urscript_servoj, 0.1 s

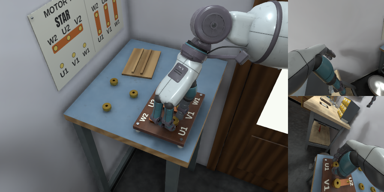R joints 32 42 -22 93 73 -73 -48, 641 -289 63, 0 0 -100, 43 90 0, 18, tips 21 38 153, 33 77 155, 8 77 154. L joints 61 19 -27 91 23 -95 26, 826 151 329, 0 0 -100, -100 0 0, 119, tips 21 13 152, 30 -130 154, 6 -130 154. Torso joints 554. Base. Camera 518 105 570, 33 -62 -71, -90 -43 -4
servoj([0.5657, 0.7313, -0.3868, 1.6282, 1.2811, -1.2737, -0.8340]) # right
rq_move(216) # right
set_thumb([0.021, 0.038, 0.153]) # right
set_index([0.033, 0.077, 0.155]) # right
set_middle([0.008, 0.077, 0.154]) # right
servoj([1.0636, 0.3327, -0.4663, 1.5970, 0.4023, -1.6633, 0.4505]) # left
rq_move(0) # left
set_thumb([0.021, 0.013, 0.152]) # left
set_index([0.030, -0.130, 0.154]) # left
set_middle([0.006, -0.130, 0.154]) # left
set_torso([0.554])
set_base([0.000, 0.000, 0.0000])

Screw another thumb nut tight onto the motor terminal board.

servoj([0.5319, 0.7339, -0.3691, 1.6693, 1.2124, -1.2244, -0.7003]) # right
rq_move(248) # right
set_thumb([0.021, 0.047, 0.151]) # right
set_index([0.033, 0.073, 0.154]) # right
set_middle([0.008, 0.072, 0.152]) # right
servoj([1.0640, 0.3323, -0.4666, 1.5945, 0.4023, -1.6621, 0.4498]) # left
